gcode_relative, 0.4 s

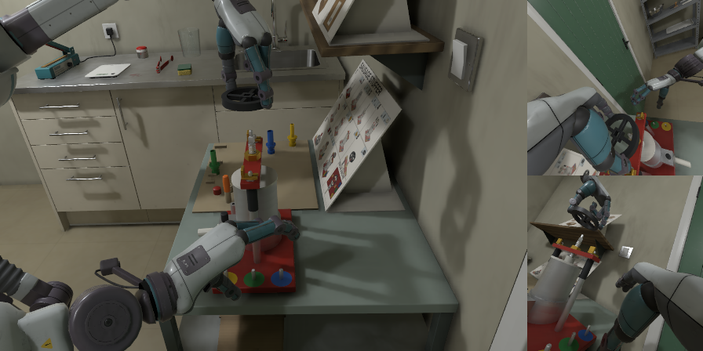R 823 -256 974, 54 51 -67, 63 28 72, 119, tips 21 -14 152, 30 130 154, 6 130 154. L 807 -46 1196, -1 1 -100, -64 76 1, 60, tips 22 -4 153, 22 -113 155, 8 -55 79. Base. Camera 875 -734 1419, -6 86 -51, 100 4 -6

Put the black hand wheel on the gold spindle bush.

T2 G91 G1 X2.2 Y-13.7 Z-38.2 A0.1 B0.2 C-4.5 S44.2
